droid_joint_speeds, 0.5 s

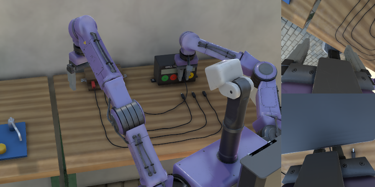R joints 120 44 69 73 -42 -110 86, 614 -323 50, 16 -8 -98, -41 -91 0, 22. L joints 147 3 15 33 53 -153 71, 543 224 284, 0 0 -100, 0 -100 0, 94. Torso joints 483. Base. Camera -641 915 1227, 63 -50 -59, -61 -79 3

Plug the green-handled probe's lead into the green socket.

[0.16, 0.01, 0.02, 0.32, 0.15, -0.12, 0.37, 0.77, 0.00, 0.00, 0.00, -0.01, 0.01, -0.01, 0.01, 0.00, -0.001, 0.000, 0.000, 0.000]
